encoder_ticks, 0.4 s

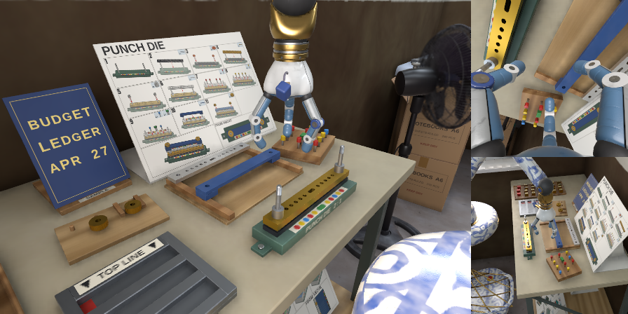R joints -16 37 -45 107 34 50 -48, 484 -140 897, 0 0 -100, 100 3 0, 78, tips 0 -48 147, 41 24 147, -40 23 147. Torso joints 518. Base. Camera 158 301 1126, 65 -61 -44, -69 -72 -2
1864,2469,1535,3265,2430,2620,1508,78,0,-48,147,41,24,147,-40,23,147,518,0,0,2048

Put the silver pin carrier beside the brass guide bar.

1861,2603,1576,3063,2469,2684,1601,82,0,-49,147,42,25,147,-42,25,147,519,0,0,2048
